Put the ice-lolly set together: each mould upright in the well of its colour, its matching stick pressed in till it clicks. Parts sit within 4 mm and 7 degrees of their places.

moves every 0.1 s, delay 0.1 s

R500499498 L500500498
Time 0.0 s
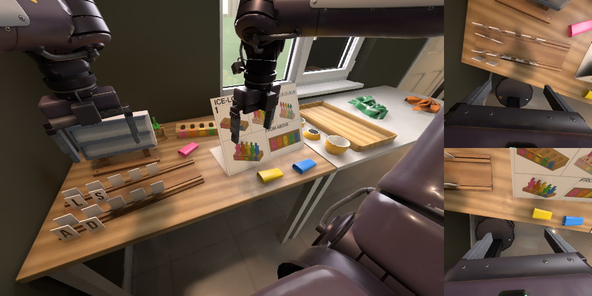C538 R522564344500600500581500558110e578497293 L437561322499600500581501558110e441499244 E465538

R500498499 L500499498
R500496499e498497502 L500496498e501498502
R500493498e499493502 L500493498e500494502
R500490498e499490502 L500490498e500491502
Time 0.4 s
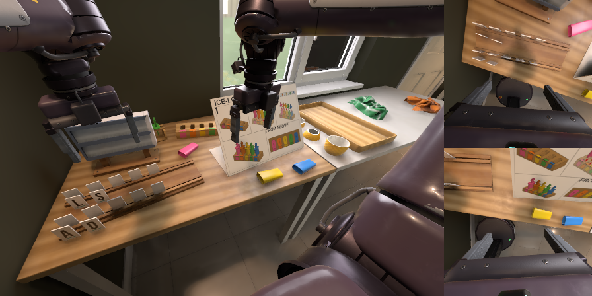C538 R522564344500600500581500558110e578498293 L437560322499600500581501558110e441499244 E465538

R500486499e498487502 L499487498e501489503
R500483499e498484502 L499483498e501486503
R500480498e498481502 L500481499e501483502
R500478498e498479501 L500478499e503481502
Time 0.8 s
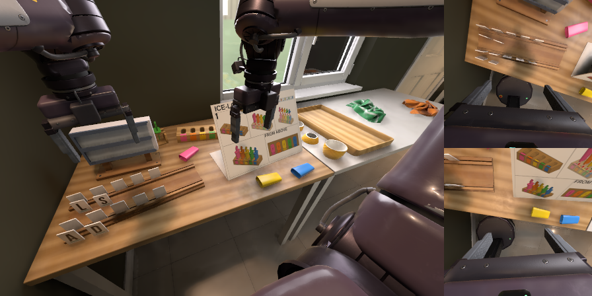C538 R522564344500600500581500558110e578498293 L436560322500600500581501558110e441500244 E465538

R499475498e496477500 L500475498e505480502
R499473499e495476500 L500474498e506480502
R500475499e497478501 L500476498e504481503
R500479498e498479502 L500479498e501481503
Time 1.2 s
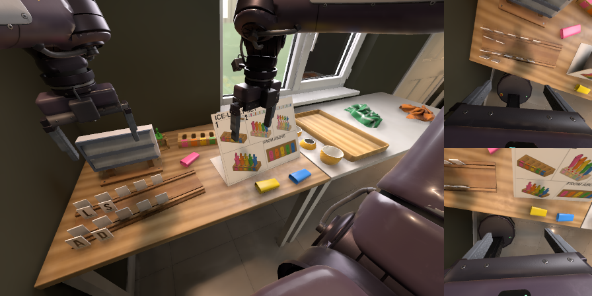C538 R522562344500600500581500558110e577498293 L437559322499600500581501558110e443500244 E465538

R500479498e498479501 L500479498e501481502
R500478498e498479501 L500479498e502481502
R500480498e499480502 L500480498e500482502
R499480498e498480502 L500480498e500482503
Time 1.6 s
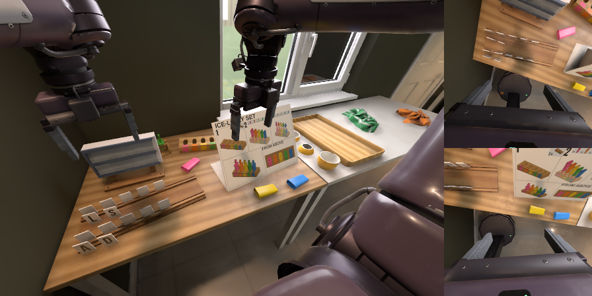C538 R522562344500600500581500558110e577498292 L437559322499600500581501558110e443500244 E465538

R499478499e497479502 L499479498e502482503
R500479499e498480502 L500479498e502481502
R500480498e499480502 L500480498e500481502
R500479498e498479502 L500479498e501481503
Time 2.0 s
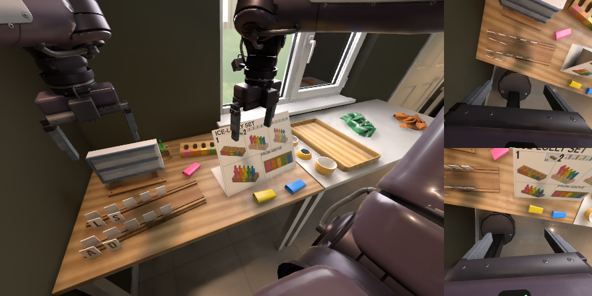C538 R522562344500600500581500558110e577498293 L437559322499600500581501558110e443500244 E465538

R500479498e498479502 L500479498e501481503
R500478498e498479502 L500478498e502481502
R500478498e498479502 L499479498e501481502
R500477499e497478501 L500478498e502481503
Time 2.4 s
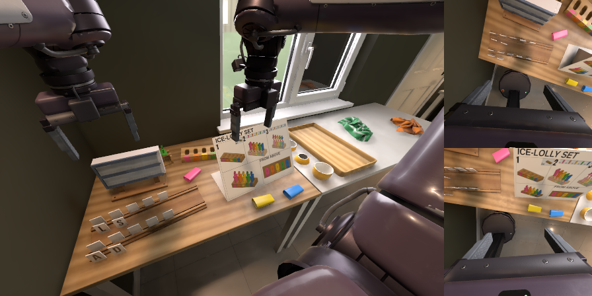C538 R522562344500600500581500558110e578497293 L437559322499600500581501558110e443498244 E465538

R500478499e498479502 L500479498e501481503
R499479498e498480503 L500480498e500481502
R499478498e498479502 L500479498e501481502
R500478498e498479501 L500479498e501481503
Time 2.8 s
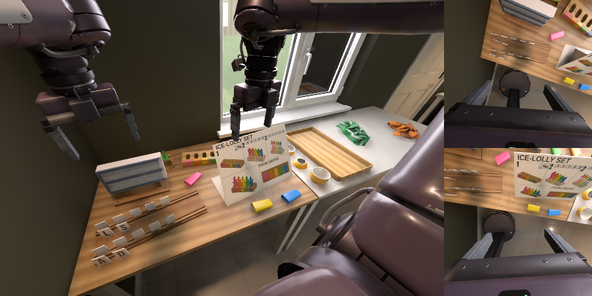C538 R522562344500600500581500558110e578498293 L437559322500600500581501558110e443500244 E465538

R500478498e498479501 L499478498e502481503
R500479498e498479502 L499479497e501481502
R500478498e497479502 L500478498e502481502
R500479498e498479502 L500479498e501482503
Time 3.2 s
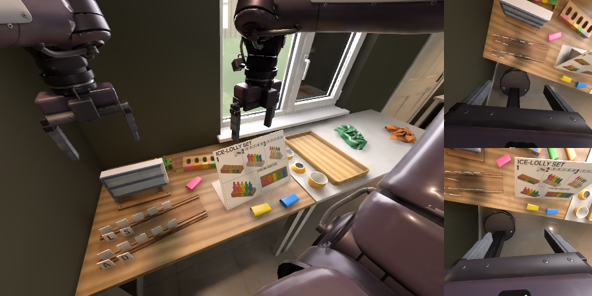C538 R522562344500600500581500558110e578498292 L437559322499600500581501558110e443500244 E465538

R499479498e498479502 L500479498e501481503
R500479498e498479502 L500479497e500481502
R500478498e498479502 L500479497e501481502
R500478498e498479502 L500480498e501482503
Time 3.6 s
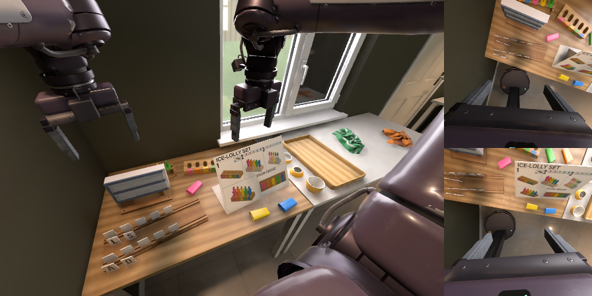C538 R522562344500600500581500558110e578498292 L437559322499600500581501558110e443500243 E465538

R499478498e497479502 L500479498e502481503
R500479498e498479502 L500479498e501481503
R500478498e498479502 L499478498e502481503
R500478498e498479502 L499479498e501481503
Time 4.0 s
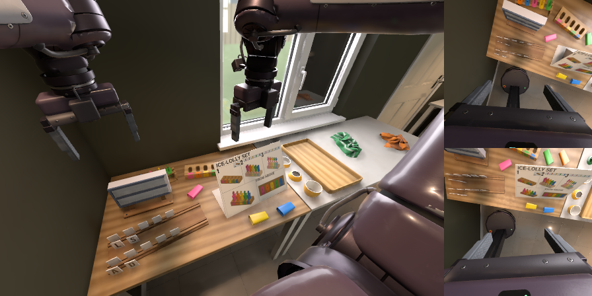C538 R522562344500600500581500558110e578498292 L437559322499600500581501558110e443500243 E465538

R499478498e497478502 L500478497e502481503
R500478498e497478502 L500478497e502481503
R500478498e497479502 L500479498e502481502
R500480498e498480502 L500481498e500482502
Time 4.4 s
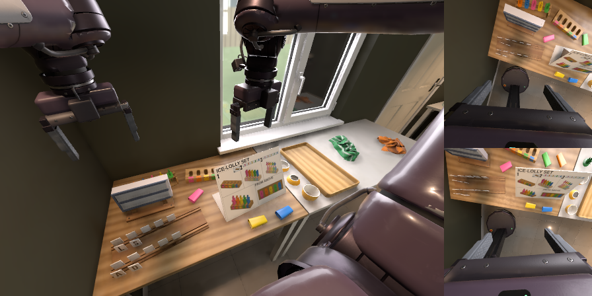C538 R522562344500600500581500558110e578498292 L437559322499600500581501558110e443500243 E465538

R500483498e499481504 L500483497e497482503
R500486498e500483505 L500486497e495484503
R499489498e499487504 L500490498e498489503
R499492498e498493502 L499493498e501495503
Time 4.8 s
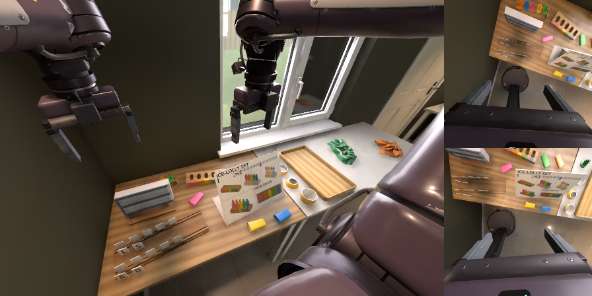C538 R522564344500600500581500558110e578498293 L437561322499600500581501558110e441500243 E465538

R500495498 Le502499502
L500498497
hold
hold
hold
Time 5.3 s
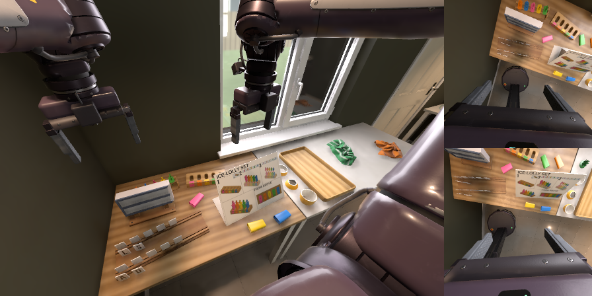C538 R522564344500600500581500558110e579497293 L437561322499600500581501558110e441499243 E465538

B502499499
B506496498
B511491496
B517487494
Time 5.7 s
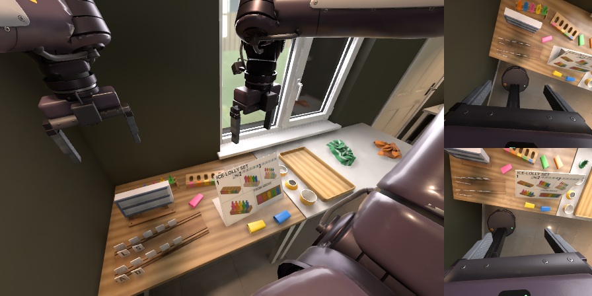C538 R522564344500600500581500558110e578497294 L437561323499600500581500558110e441499244 E465538

B523483492
B528479490
B533475488
B537472486
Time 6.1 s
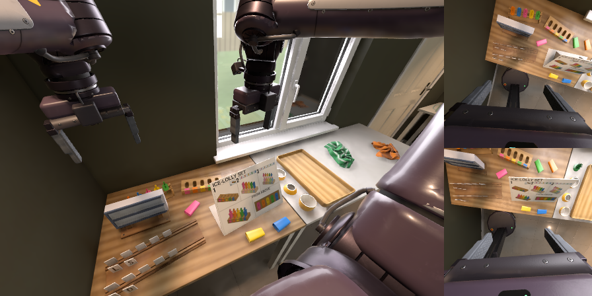C538 R522564345500600500581500558110e578497294 L437561323500600500581501558110e441499245 E465538

B540470485
B543468484
B545466483
B547464483
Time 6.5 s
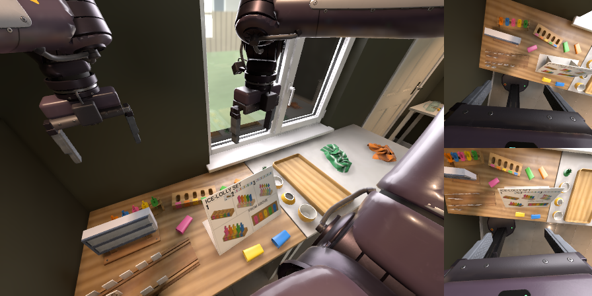C538 R522564344500600500581500558110e578497291 L437561323499600500581501558110e441499240 E465538

B549463482
B550462482
B549463482
B548463482
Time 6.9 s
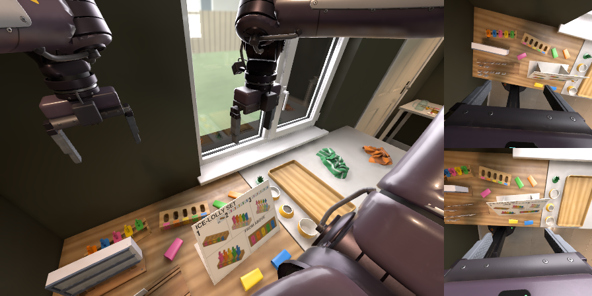C538 R522564344500600500581500558110e578497290 L437561322499600500581501558110e441499240 E465538

B546465483
B544467484
B542469484
B538471486
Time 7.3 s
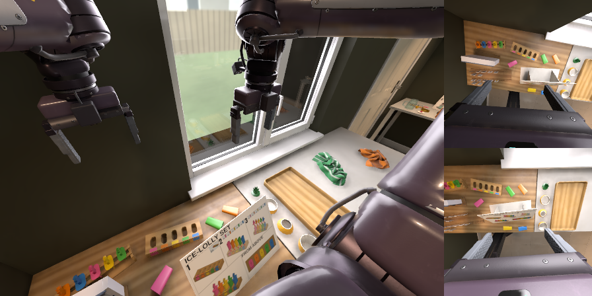C538 R522564344500600500581500558110e578497290 L437561322499600500581501558110e441498239 E465538

B534474488
B530477489
B525481490
B520485493
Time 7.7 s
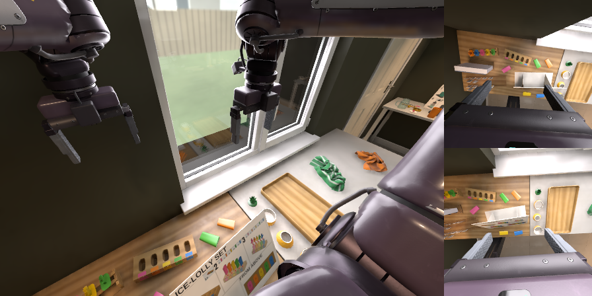C538 R522564343500600500581500558110e578497290 L437561322499600499581501558110e441498240 E465538

B515489495
B509494497
hold
hold
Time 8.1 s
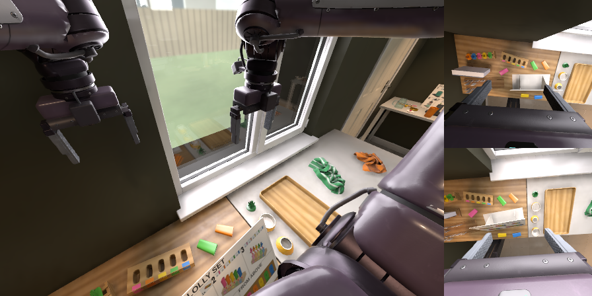C538 R522564343500600500581500558110e579497291 L436561321499600499581501558110e440498241 E465538

hold
hold
hold
hold
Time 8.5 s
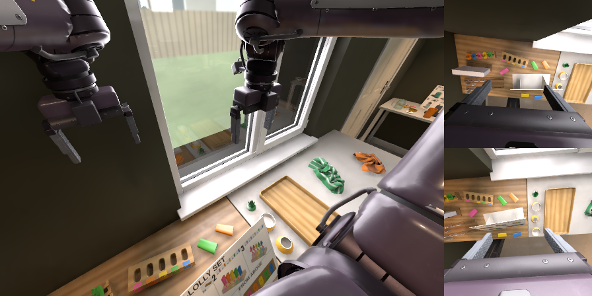C538 R522564344500600500581500558110e579497294 L437560322499600500581500558110e441499244 E465538

hold
hold
hold
hold
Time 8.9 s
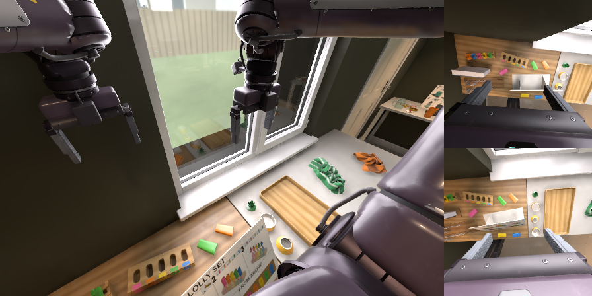C538 R522564344500600500581500558110e578497293 L437561322499600500581501558110e441499243 E465538

E503502
E521517
E552541
E584567
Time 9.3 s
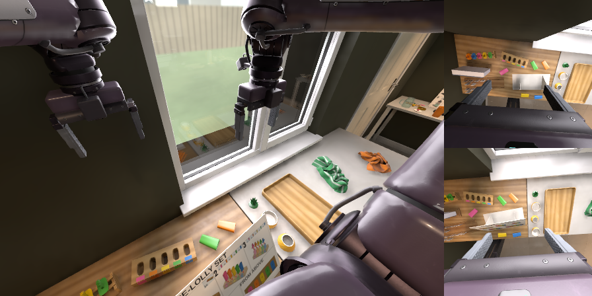C540 R527563343500600500584500554110e581497290 L441560325499600500584501554110e442498247 E467540

E605583
E607585
E589570
E557545
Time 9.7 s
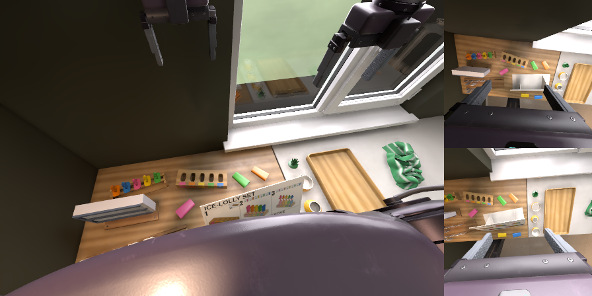C560 R573556326500600500599500514110e600490255 L487553346499600500599501514110e454491273 E492560

L499500498
hold
hold
hold
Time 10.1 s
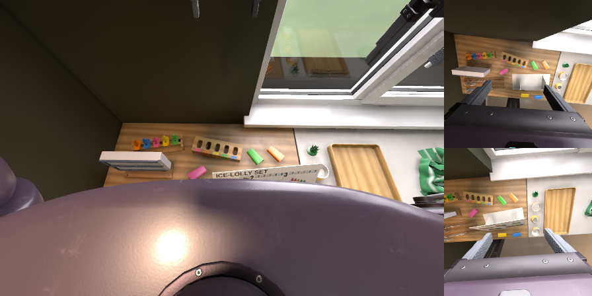C566 R585555316500600500600500500110e602488242 L503551348499600500600501500110e461489282 E500566

hold
hold
R498495498500498501460
R498493497499496503460e491493500
R497503494498491505460e494495498
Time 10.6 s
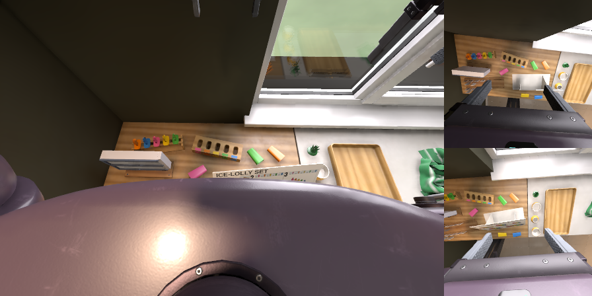C566 R585553316498600500600502502110e602488242 L503551348499600500600501500110e461489282 E500566

R496515490497486508500e505504499
R496526486497484510466
R496533483497484509500
R496539480498484509500e518515495
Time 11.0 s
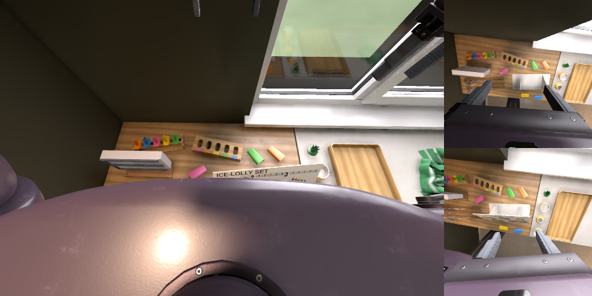C566 R585562312487599493597514522068e604489240 L504551348499600500600501500110e461489282 E500566

R495542478499483509500e518517492
R494545476500484509500e522522494
R494547475501484508500
R494548474501485507500
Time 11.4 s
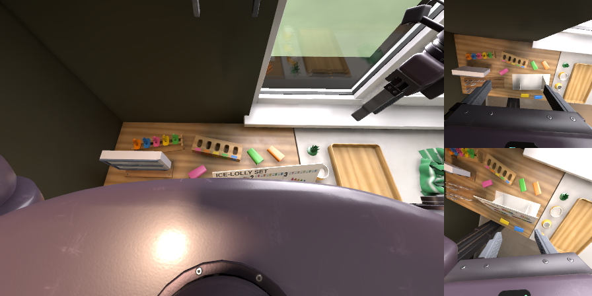C566 R583582303476596487585527544068e613498236 L503551348499600500600501500110e461489282 E500566

R495548474501486507500
R496548474502486506500e517527496
R496547473503487505500
R495546472503487504500
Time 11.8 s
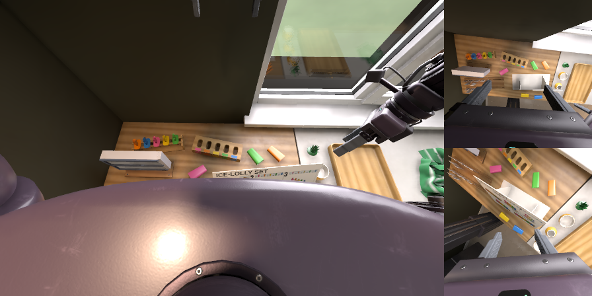C566 R581603292469594483570534563068e621510234 L503551348499600500600501500110e461489282 E500566

R495546472503487504500
R495547472504488504500
R495546472504488503500
R496546471504488502500
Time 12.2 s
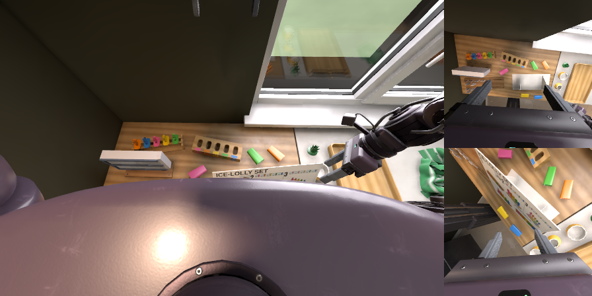C566 R579624280466592482554535576068e625516234 L503551348499600500600501500110e461489282 E500566

R496546471505489502500
R496546471505489501500
R496546470505489500500
R496545470506489500500
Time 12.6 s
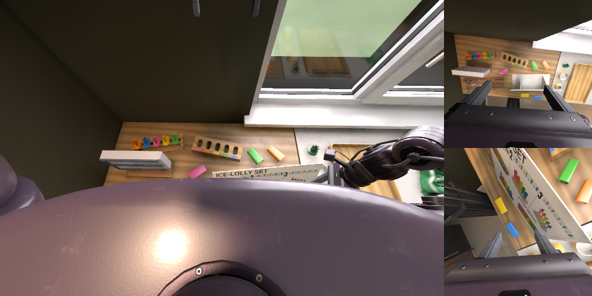C566 R577645268467593482539531587068e627523238 L503551348499600500600501500110e461489282 E500566

R496544470506488499500
R496545470506488498500
R496545469507488498500
R496544469507488497500
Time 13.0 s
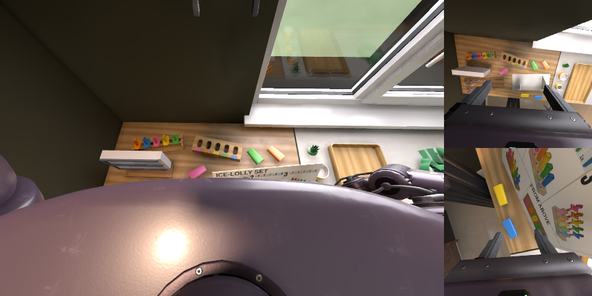C566 R576666255471594485522522595068e631536241 L503551349499600500600501500110e461489282 E500566

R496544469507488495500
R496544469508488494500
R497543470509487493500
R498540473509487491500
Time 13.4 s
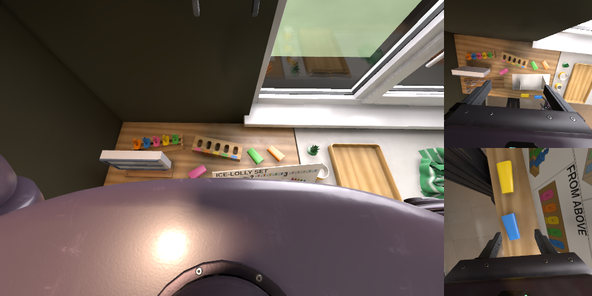C566 R575686242480597491505511599068e632553239 L503551349499600500600501500110e461489282 E500566

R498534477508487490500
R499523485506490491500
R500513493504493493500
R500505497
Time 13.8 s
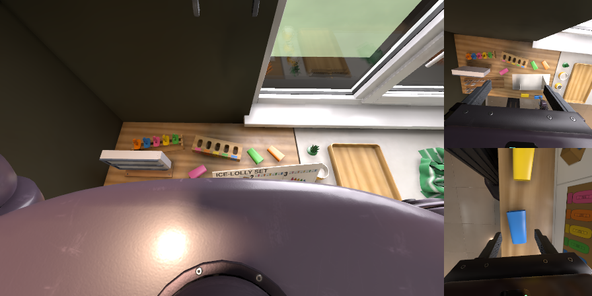C566 R575699234494600498489501599068e629569234 L503551349499600500600501500110e461489282 E500566

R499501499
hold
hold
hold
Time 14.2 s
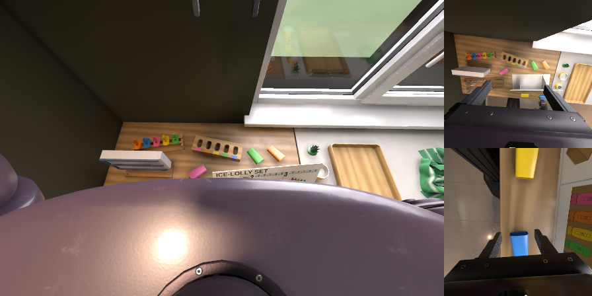C566 R575700233495600499487500599068e628571232 L503551349499600500600501500110e461490282 E500566

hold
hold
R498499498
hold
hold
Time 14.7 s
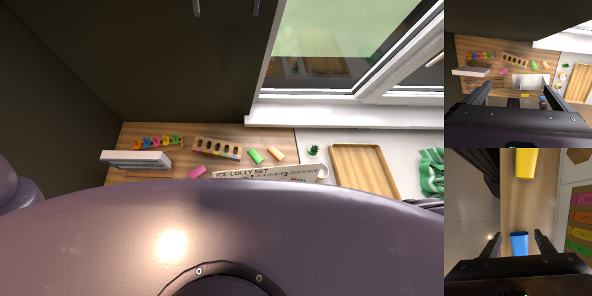C566 R574700233495600499487500599068e628571232 L503551349499600500600501500110e461489282 E500566

hold
R509501501
R521504503
R532507504501501499500
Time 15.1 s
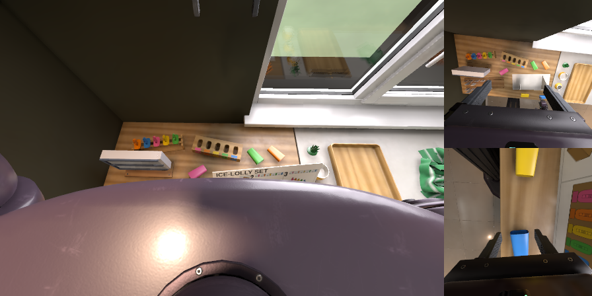C566 R577700234496600499487500599068e629570233 L503551349499600500600501500110e461489282 E500566

R535510504
R525518503
R512524501500500500460
R502521499500500500460
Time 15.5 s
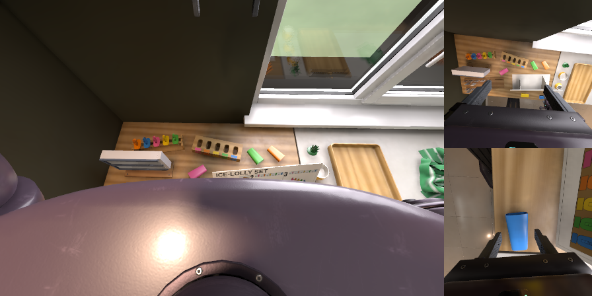C566 R589707235496600500488500599068e629569233 L503551349499600500600501500110e461489282 E500566

R499514499500500499460
R499507499
R499502499500500500460
R500499499500500500460
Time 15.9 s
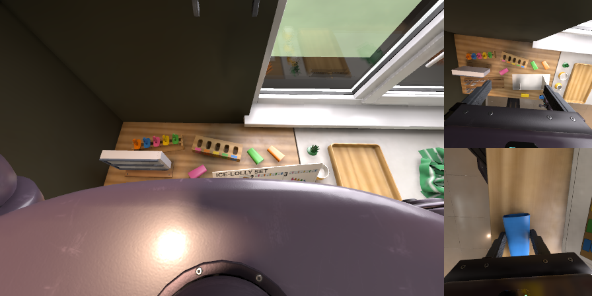C566 R590712235496600500488500599046e627575232 L503551349499600500600501500110e461489282 E500566

R500499499500500500490
R499500499500500500490
R499500499500500500490
hold
hold
